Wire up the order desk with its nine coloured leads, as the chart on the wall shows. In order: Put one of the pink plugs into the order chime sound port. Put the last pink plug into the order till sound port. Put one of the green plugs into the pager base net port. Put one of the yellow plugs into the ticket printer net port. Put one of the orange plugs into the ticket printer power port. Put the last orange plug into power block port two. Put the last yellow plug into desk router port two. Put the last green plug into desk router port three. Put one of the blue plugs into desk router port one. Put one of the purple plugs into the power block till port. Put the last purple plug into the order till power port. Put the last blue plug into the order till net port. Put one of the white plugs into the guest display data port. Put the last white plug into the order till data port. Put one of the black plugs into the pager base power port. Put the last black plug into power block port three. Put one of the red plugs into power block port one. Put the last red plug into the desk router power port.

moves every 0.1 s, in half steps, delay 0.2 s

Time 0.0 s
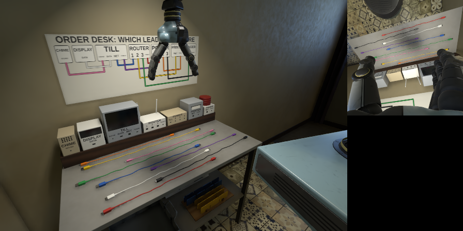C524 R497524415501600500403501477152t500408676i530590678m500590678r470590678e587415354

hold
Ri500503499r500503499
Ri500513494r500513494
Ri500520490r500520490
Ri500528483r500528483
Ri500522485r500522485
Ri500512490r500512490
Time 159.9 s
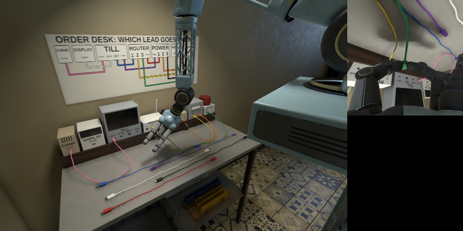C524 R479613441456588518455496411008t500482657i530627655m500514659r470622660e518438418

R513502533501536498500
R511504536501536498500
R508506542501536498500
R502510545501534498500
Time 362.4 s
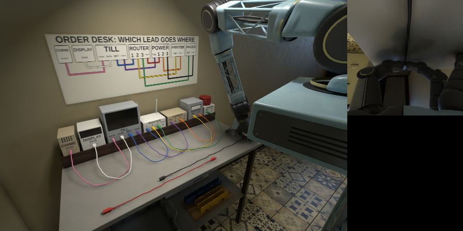C524 R613639475538587531445495583004t500485658i530623658m500512661r470597675e546471451

Ri500505496r500513493
Ri500508493r500517491
Ri500508493r500516490
Ri500503497r500516489
Ri500499500r500514489
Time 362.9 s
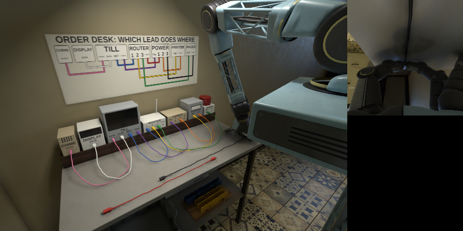C524 R613639475539587530445496583004t500485658i530629653m500512661r470608670e546471451

Ri500497503r500513490
Ri500496503
hold
hold
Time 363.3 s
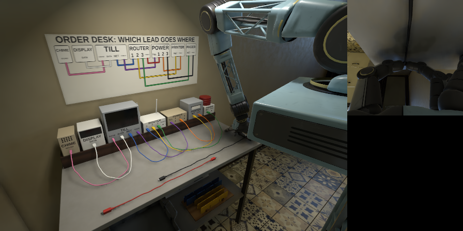C524 R613639475540587530445497583004t500485658i530628653m500512661r470624658e544471451

R501482498
R500456500498498499500i500500501
R496432507498486499500i500500501
R492424514500474500500i500500501
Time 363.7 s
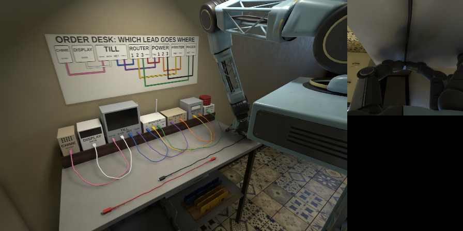C524 R613637475540587530445497583004t500485659i530625655m500512661r470626655e544470451

R492432518500468500500
R488446521498466499500i500501499
R483458525498464499500i500503497
R482464527499464502500
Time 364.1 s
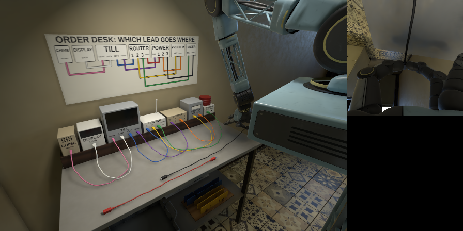C524 R612622478533587536430497571004t500485659i530626656m500512661r470626655e548455447

R483470530499464502500
R483476530500462500500
R479482532500462500500e546476504
R479488532499464502500e547480506
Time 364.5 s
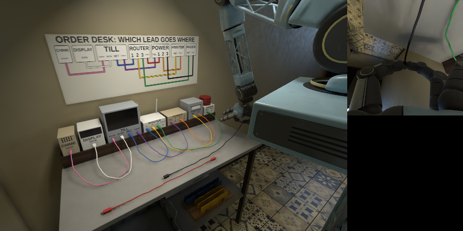C524 R608615484523587543413498550004t500485659i530628654m500512661r470626655e554446446

R483490534499464502500e547484506
R480494535500464500500
R480496535500464500500
R480498535499462502500
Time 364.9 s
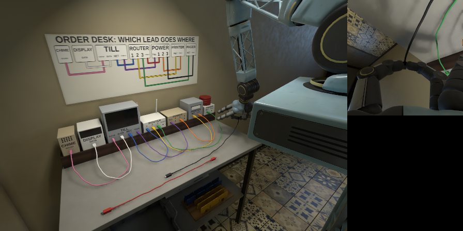C524 R603612491510588547403499524004t500485659i530628654m500512661r470626655e562442446

R480498535499462502500
R480500535499464502500
R476502537499464502500
R476504537499464502500
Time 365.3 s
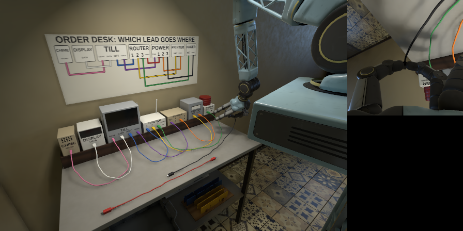C524 R598612498498588547400499497004t500485659i530628654m500512661r470626655e570440448

R479504541500464500500
R475506543500462500500
R473510547499462502500
R471514550499464502500
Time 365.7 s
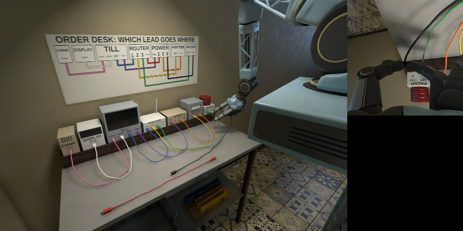C524 R593613507486588545405499470004t500485659i530628654m500512661r470626655e579441450

R469518554501472503500
R466522555500480500500
R470522548500488500500
R478518538e516528512
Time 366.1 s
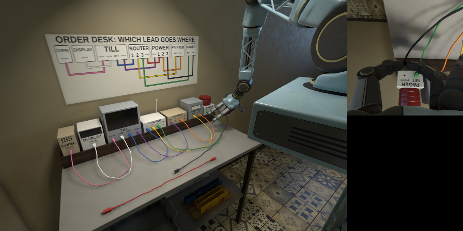C524 R586616518475588540414499449004t500485659i530628654m500512661r470626655e590445453

R489512519
hold
hold
hold
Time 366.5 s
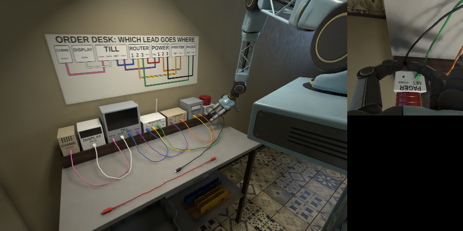C524 R583620524474588539416499446004t500485659i530628654m500512661r470626655e593451455

R495494509
R490490517
R484486523502500501500
R482488527
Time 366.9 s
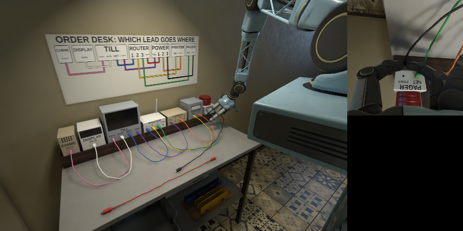C524 R582619525474588539416499446004t500485659i530628654m500512661r470626655e593451455

R482492527
R488496521
R492498514
R492500509
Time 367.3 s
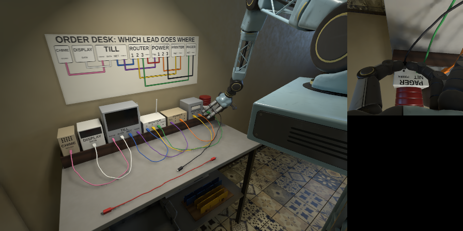C524 R579617531473588539416499446004t500485659i530628654m500512661r470626655e594451455

R493500508
R495498509
R498498508
R496498507
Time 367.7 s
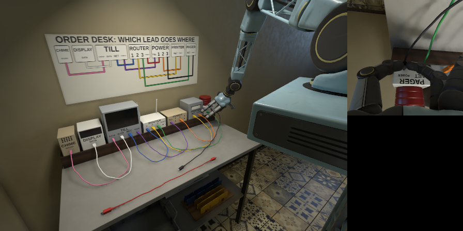C524 R577617533473588540416499446004t500485659i530628654m500512661r470626655e594452456

hold
hold
hold
R492498514
R487498523
